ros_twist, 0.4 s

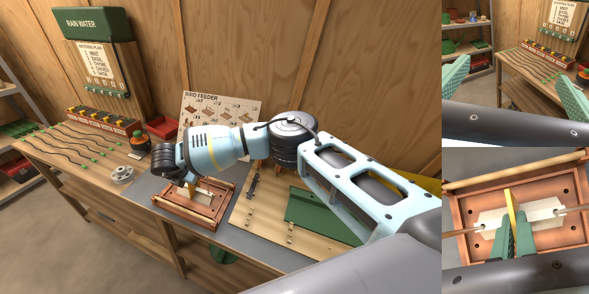R 530 -44 111, 37 -32 -87, -65 -76 0, 5. L 285 556 435, 98 19 -9, 17 -97 -16, 110. Base. Head -16 38. Camera 99 -24 592, 76 -22 -62, -28 -96 0

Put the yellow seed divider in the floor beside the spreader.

right_twist: {linear: {x: 0.000, y: 0.000, z: -0.008}, angular: {x: 0.00, y: 0.00, z: -0.02}}
right_gripper: {position: 0.024}
left_twist: {linear: {x: 0.000, y: 0.000, z: 0.000}, angular: {x: 0.00, y: 0.00, z: 0.00}}
left_gripper: {position: 0.110}
cmd_vel: {linear: {x: 0.000, y: 0.000}, angular: {z: 0.000}}
head: {pan: 0.00, tilt: 0.00}
